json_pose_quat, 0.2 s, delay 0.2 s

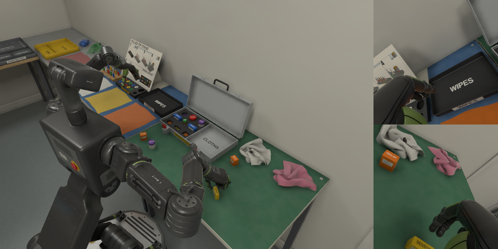R 298 -439 68, 0 0 -100, 73 -68 0, 35, tips 15 22 124, 23 71 125, 7 72 125, -10 41 66, -22 39 60. L 513 300 247, 0 0 -100, -100 0 0, 96, tips 15 12 123, 21 -106 124, 4 -106 125, -13 -107 122, -28 -104 102. Base. Camera -298 -767 937, 61 49 -62, 61 -79 -2
{"right": {"position": [0.298, -0.439, 0.068], "rotation": [0.000, 0.917, 0.398, 0.001], "gripper": 0.035, "thumb": [0.015, 0.022, 0.124], "index": [0.023, 0.071, 0.125], "middle": [0.007, 0.072, 0.125], "ring": [-0.010, 0.041, 0.066], "little": [-0.022, 0.039, 0.060]}, "left": {"position": [0.513, 0.300, 0.247], "rotation": [0.001, 0.707, -0.707, 0.000], "gripper": 0.096, "thumb": [0.015, 0.012, 0.123], "index": [0.021, -0.106, 0.124], "middle": [0.004, -0.106, 0.125], "ring": [-0.013, -0.107, 0.122], "little": [-0.028, -0.104, 0.102]}, "base": [0.000, 0.000, 0.000]}

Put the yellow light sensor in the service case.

{"right": {"position": [0.299, -0.438, 0.068], "ring": [-0.010, 0.041, 0.065], "little": [-0.021, 0.039, 0.060]}, "left": {"position": [0.514, 0.300, 0.247]}}
